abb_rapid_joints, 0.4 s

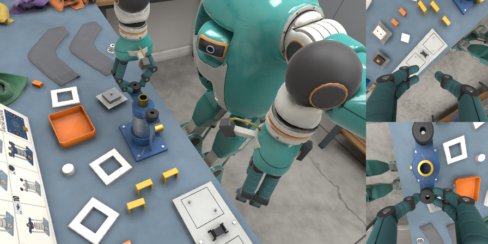R joints 120 34 -85 102 105 -80 89, 388 45 174, -1 0 -100, 100 3 -1, 22, tips 0 -20 145, 12 19 146, -12 18 146. L joints 6 93 35 120 -75 110 -100, 314 425 242, 0 0 -100, -72 -70 0, 30, tips 0 24 145, 12 -24 147, -12 -24 147. Torso joints 449. Base. Camera 560 542 629, -38 -55 -75, -88 45 12
T_ROB_R: MoveAbsJ [120.0,34.1,-84.8,102.0,105.3,-79.7,89.3], vmax, fine, tool0;
T_ROB_R: g_MoveTo 21.5;
T_ROB_R: Set_thumb [0.0,-20.3,144.8];
T_ROB_R: Set_index [11.5,19.0,145.9];
T_ROB_R: Set_middle [-11.5,17.8,145.5];
T_ROB_L: MoveAbsJ [6.1,92.6,35.5,120.2,-74.7,110.1,-100.0], vmax, fine, tool0;
T_ROB_L: g_MoveTo 30.4;
T_ROB_L: Set_thumb [0.0,24.0,145.0];
T_ROB_L: Set_index [11.5,-23.6,146.7];
T_ROB_L: Set_middle [-11.5,-23.6,146.7];
Set_torso [448.8];
Set_base [0.0,0.0,0.0];

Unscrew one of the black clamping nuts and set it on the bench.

T_ROB_R: MoveAbsJ [116.4,33.6,-80.5,101.6,102.7,-83.7,38.2], vmax, fine, tool0;
T_ROB_R: g_MoveTo 6.9;
T_ROB_R: Set_thumb [0.0,12.2,128.0];
T_ROB_R: Set_index [11.5,-4.1,135.9];
T_ROB_R: Set_middle [-11.5,-4.0,135.7];
T_ROB_L: MoveAbsJ [6.1,92.6,35.4,120.2,-74.7,110.0,-100.0], vmax, fine, tool0;
T_ROB_L: g_MoveTo 30.7;
T_ROB_L: Set_thumb [0.0,25.1,144.9];
T_ROB_L: Set_index [11.5,-23.7,146.3];
T_ROB_L: Set_middle [-11.5,-23.7,146.3];
Set_base [-0.1,0.2,0.0];
